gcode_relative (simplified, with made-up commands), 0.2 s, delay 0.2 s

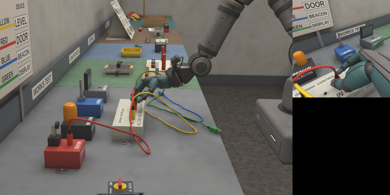R 533 -85 945, 57 59 -57, 70 -71 -3, 7, tips 13 26 105, 13 53 105, 5 37 62. Base. Camera 474 1023 1290, 3 -96 -29, -100 -3 1

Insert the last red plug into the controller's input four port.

G91 G1 X-0.4 Y0.1 Z-0.1 A0.0 B0.0 C0.0 S0.0
M100 (thumb) 0.1 4.1 0.1
M100 (index) 0.7 -3.3 0.1
